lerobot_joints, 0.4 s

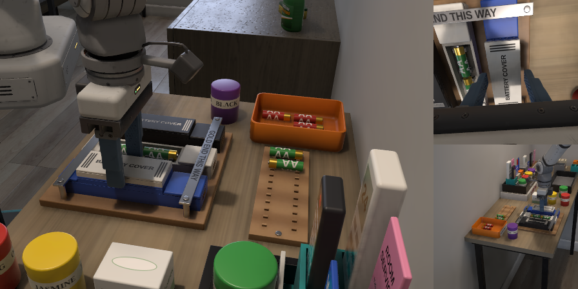R joints 62 33 106 0 41 -42, 308 -459 56, 0 0 -100, -33 -94 0, 56. Torso joints 451. Camera 350 -929 376, 14 83 -53, 99 -15 2
{"j1.pos": 61.6, "j2.pos": 33.3, "j3.pos": 105.8, "j4.pos": -0.2, "j5.pos": 41.1, "j6.pos": -42.1, "grip.pos": 51, "t1.pos": 450.7}

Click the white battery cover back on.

{"j1.pos": 61.6, "j2.pos": 33.3, "j3.pos": 105.7, "j4.pos": -0.2, "j5.pos": 41.2, "j6.pos": -42.1, "grip.pos": 31, "t1.pos": 450.7}
